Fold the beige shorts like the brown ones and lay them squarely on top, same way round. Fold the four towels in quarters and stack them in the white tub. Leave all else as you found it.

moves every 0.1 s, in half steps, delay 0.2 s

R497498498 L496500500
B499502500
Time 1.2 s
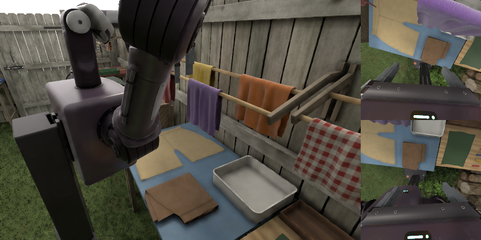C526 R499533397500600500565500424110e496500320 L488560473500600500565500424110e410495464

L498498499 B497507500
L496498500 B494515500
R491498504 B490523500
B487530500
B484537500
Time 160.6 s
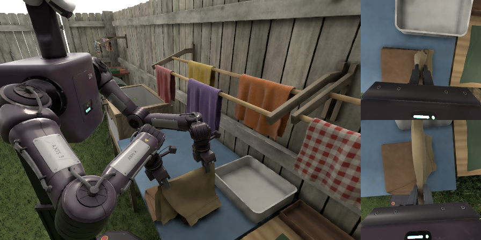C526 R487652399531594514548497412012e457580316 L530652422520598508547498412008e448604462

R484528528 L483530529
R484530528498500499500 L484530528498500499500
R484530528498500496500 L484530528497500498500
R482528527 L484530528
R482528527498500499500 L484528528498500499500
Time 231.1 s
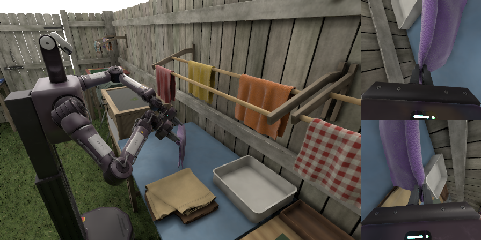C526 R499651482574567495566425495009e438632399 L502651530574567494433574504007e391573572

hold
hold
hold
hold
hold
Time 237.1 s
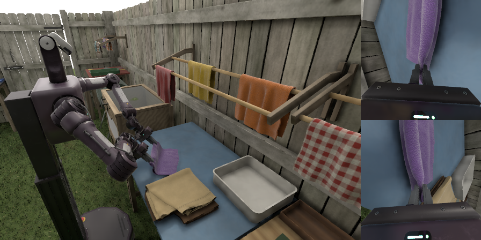C526 R456689482567574501574432500009e445624399 L456689530567575500425567499007e375592586

R469526498499500497500 L470526499499500497500e473538507
R470524499 L472524500e474534505
R474518501 L475518499499500497500e476528505
R475516499501500498500 L476514497500500496500e479522504
R478512498 L478512498e482518503
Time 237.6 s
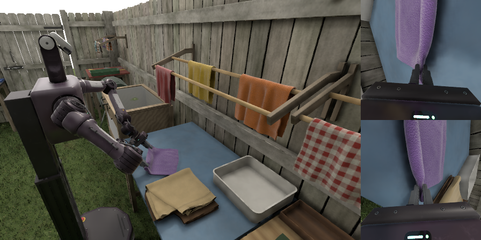C526 R448697482569573501573431501009e448624407 L447698530568573500427568499007e368602588

R480510498499500497500 L478510501499498497500e485516502
R482508499499500497500 L481508500499498497500e485516502
R484504500500500496500 L484504500500500496500e485514502
R491502499 Le490508501
L497500498
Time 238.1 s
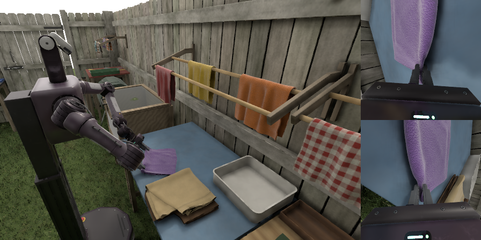C526 R443700482570571501571430500009e449625413 L442701530570571501429570499007e363606589

hold
hold
hold
hold
L499498497
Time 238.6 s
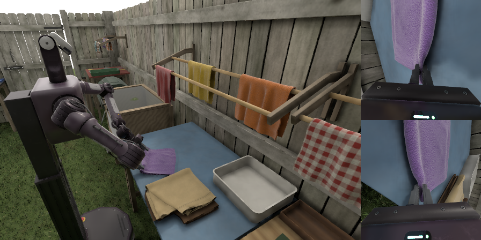C526 R442701482571570501570429500009e449625413 L442701530571571500429571499007e362607589

R499498497 L500498496
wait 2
R498500499
hold
R497498498500500500510 L498498499500500500510
R496494500500500500508 L496494500
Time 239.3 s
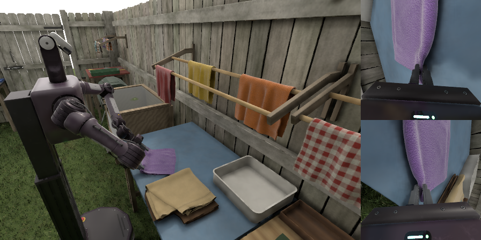C526 R442701481571570501570429500009e449625413 L442701530571571500429571499007e363607589

R496492500500500500525 L494490499500500500527
R494492499 L494492499
R492492498499498497526 L493494500500500500525
R491494499 L491494499e489504503
R490494501500500500500 L491494499e486506503
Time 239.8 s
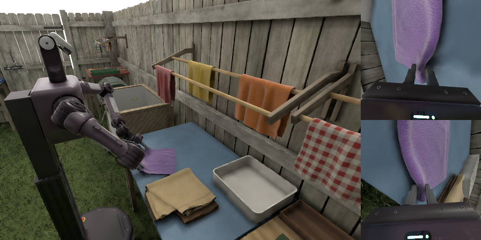C526 R441699481571570501570429501035e449624413 L441699530570571500429570499035e362606589

R488496497 L488494500
R488494497500500504500 L487492499499498502503
R487490499500498512500 L485490498499496509500
R487484499501496514503 L482484499500496516500
R485478498500494516500 L479478499500496516500
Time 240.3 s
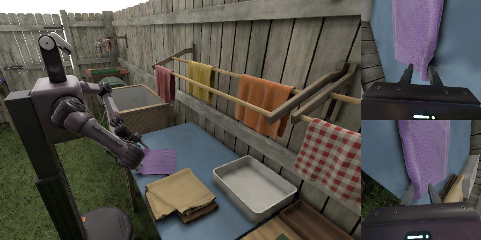C526 R438698482568573501573432501035e448625411 L438698530568573501427568498038e358606591

R485472498500494516505 L478472498500496516500
R485468498500496516500 L476468497499496518500
R489474498500496512500 L479474499501496514503
R497488498 L488488500
R500496500500500500500
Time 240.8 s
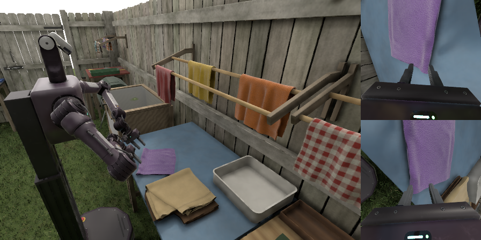C526 R435691481557582504582443505040e441629399 L432691530557582503418557495038e356604592

hold
hold
L497498501
hold
hold
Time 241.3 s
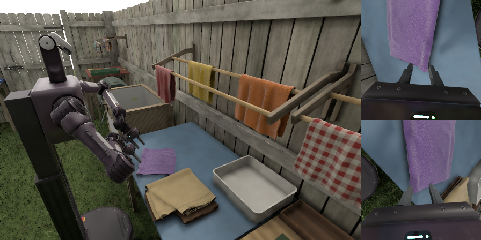C526 R435690481556582503582443505040e441629399 L432690530556583503417556495041e356604592

hold
R518492501499490506500 L504492493497490505500
R539484505497480510500 L510486487497480510500
R547482503497476510500 L509482485496476511500
R549482504497476510503 L509482485496476511503
R546484504495476509500 L508484486496476511500
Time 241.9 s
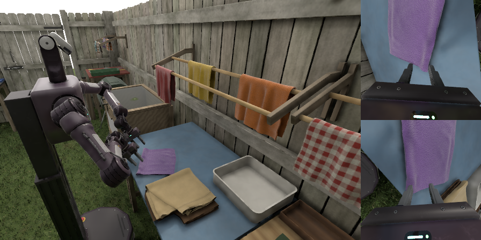C526 R442688483551586508584449516040e431633390 L434688528551586507416551484041e362607589

R545484506495476509504 L509486489497476510500
R543486507495476509500 L506486490497474510500
R541488506495476509500 L504488489496474511500e554492467
R540490507495478509500 L507490488496476511500e558474469
R537490508495478509500 L507490488496476511500e554470472
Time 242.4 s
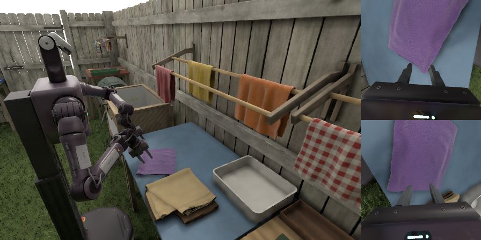C526 R453684484540590514583457536044e399649394 L436685525541590513417543464044e375610580

R534492509494476510500 L505490487496476511500e550468471
R532492509494476510503 L504492486496476511503e543472470
R528492512497476510500 L504494486496476511500e539474470
R525494513497476510500 L503496488496476511504e535472472
R525496513495476509500 L504496486495476509500e531470474
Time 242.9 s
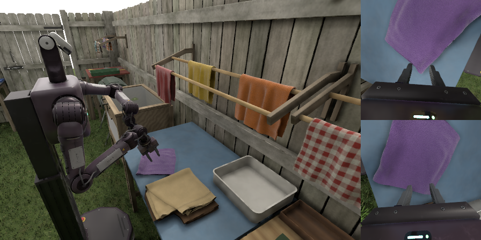C526 R464682486528595517577468556044e386656418 L438683521527595517423532444044e388602572

R524498514495476509500 L504496486495478509505e528470477
R521498515493476508500 L504498486493476508500e523476477
R520498514492476505500 L502500485492474505500e518478481
R520500514492476502500 L502500485493476503500e515476486
R520500514492474502503 L504500486493476503500e515482483
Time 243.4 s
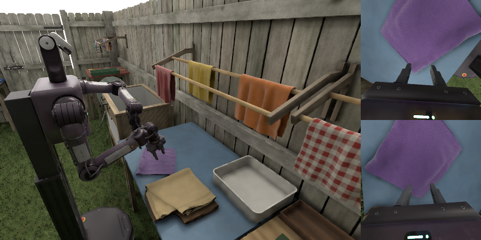C526 R471682490515597517564477573047e391656434 L440682518515597516436522426049e395594566

R519500516493474503500 L503502483492474502500e514480485
R518502517493476503500 L504504486492474502500e512482484
R515504518492476502500 L504504486491476504500e510484487
R512504519493474500500 L503504488491476504500e510482487
R511508521492474502500 L501506487493474503500e508490486
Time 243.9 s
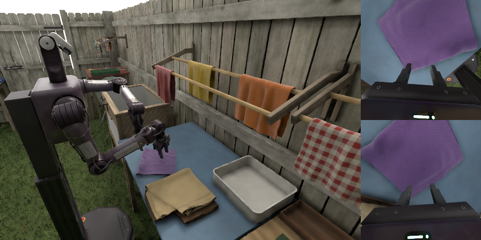C526 R477683495508599512543486589050e399654441 L441683513508599511457514411049e398589562

R511506521493474503500e533486519 L502506485493474503503e508490486
R509508520493476503500 L501510487492476502500e505502491
R508510521492476502500 L504510486492476502500e504510493
R506508525492474502500 L501510487492474502500e500518496
R505512524493474503500 L501512487492474502500e500522496
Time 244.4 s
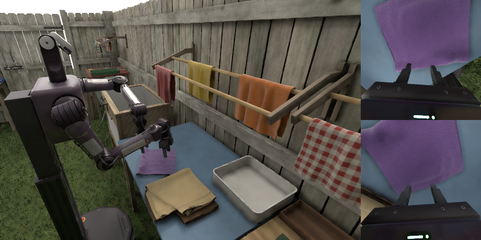C526 R480685500504600507522493597050e407652446 L442685510504600506477507403052e400588559

R502512524495474501500 L503512488493474503500
R500512523495478501500 L501514487493476503500
R501504514496486502500 L501506491495486501500
hold
hold
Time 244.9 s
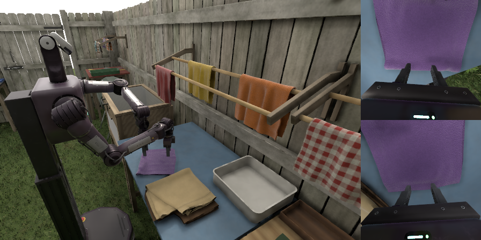C526 R482689507501600501500499600050e413648450 L444689507500600500500500400052e400592559

hold
hold
R496520500501500498503 L496520500
R494542499499500497504 L494540499500500500503
R495548497 L492546498
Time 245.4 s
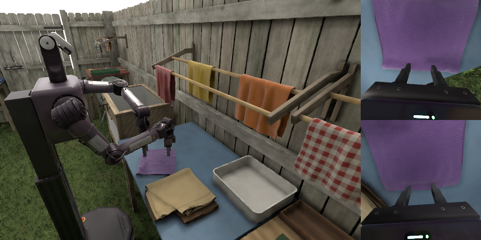C526 R481689507500600501499499600050e413649449 L444690506500600500501500400052e400593558

R497540498500502500506 L494540499501500498504
R494532499 L496532500
R496524500500500500500 L496524500
R497518498 L498518499500500500500
R498512499 L498514499
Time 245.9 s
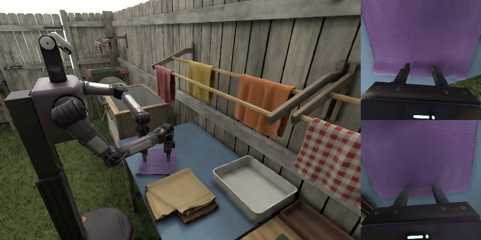C526 R480701506501600500500500600056e413649447 L443701506500600500501500400056e399599556

R498512499 L497510501
R498510499 L497508501
R498506499 L497508501
R498506499
hold
